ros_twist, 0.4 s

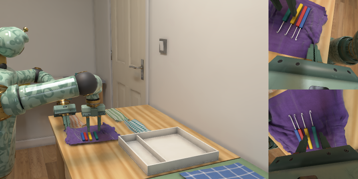R 529 -7 36, -1 0 -100, 99 -13 -1, 40. L 418 99 24, 0 -61 -79, -100 0 1, 2. Base. Camera 189 -1307 521, 39 90 -21, 92 -40 -1

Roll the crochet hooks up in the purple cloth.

right_twist: {linear: {x: -0.013, y: -0.016, z: 0.001}, angular: {x: 0.00, y: 0.00, z: 0.00}}
right_gripper: {position: 0.040}
left_twist: {linear: {x: 0.000, y: 0.000, z: 0.000}, angular: {x: 0.00, y: 0.00, z: 0.00}}
left_gripper: {position: 0.004}
cmd_vel: {linear: {x: 0.000, y: 0.000}, angular: {z: 0.000}}
